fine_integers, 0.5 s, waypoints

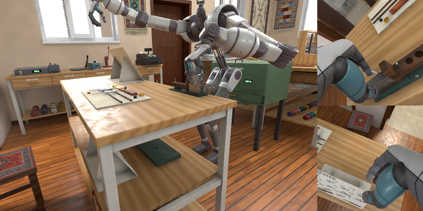R 853 -383 1299, -51 19 -84, 86 11 -50, 30, tips 21 33 153, 30 83 154, 6 83 154. L 575 546 896, -3 22 -97, -99 -16 -1, 17, tips 21 -32 153, 23 -84 155, 8 -54 92. Camera 1108 1272 1034, -39 -88 -29, -91 42 -4
85335,-38279,129868,-17818,-18784,3026,2958,2137,3293,15300,3007,8265,15434,626,8318,15438,57470,54642,89644,-22632,19335,2482,1658,2131,-3200,15298,2285,-8414,15480,838,-5382,9245

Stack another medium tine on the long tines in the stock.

85294,-38306,129921,-17897,-18744,2995,2939,2145,3265,15304,3004,8272,15432,632,8237,15451,60051,52974,96647,-21503,20521,2359,1560,2153,-3208,15300,2245,-8337,15470,812,-5341,9220
